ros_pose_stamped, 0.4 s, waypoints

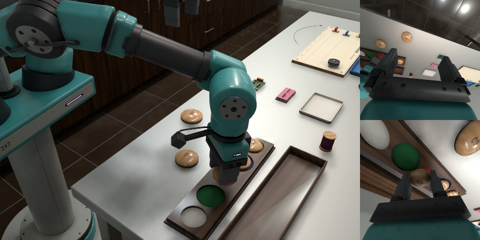R 795 -62 60, -1 0 -100, -73 68 0, 44. L 539 211 272, 0 0 -100, 0 100 0, 94. Camera 969 -566 590, -39 70 -60, 87 49 0
right_pose: {position: {x: 0.7952, y: -0.0620, z: 0.0602}, orientation: {x: 0.400, y: -0.916, z: 0.001, w: 0.003}}
right_gripper: {position: 0.0441}
left_pose: {position: {x: 0.5395, y: 0.2106, z: 0.2722}, orientation: {x: 0.001, y: 1.000, z: 0.000, w: 0.000}}
left_gripper: {position: 0.0940}

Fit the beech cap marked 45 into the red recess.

right_pose: {position: {x: 0.7973, y: -0.0430, z: 0.0450}, orientation: {x: 0.422, y: -0.907, z: 0.001, w: 0.000}}
right_gripper: {position: 0.0400}
left_pose: {position: {x: 0.5395, y: 0.2107, z: 0.2723}, orientation: {x: 0.001, y: 1.000, z: -0.001, w: 0.000}}
